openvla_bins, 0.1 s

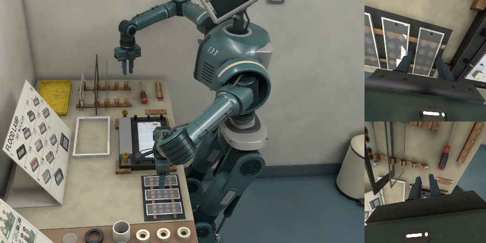R -249 -230 1887, -8 80 59, 83 -28 48, 20. L -81 217 1560, -7 81 59, -13 -59 80, 59. Base. Camera 1124, 7 -80 -59

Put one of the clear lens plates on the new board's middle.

128 128 128 128 128 128 46 128 128 128 128 128 128 86 128 128 128
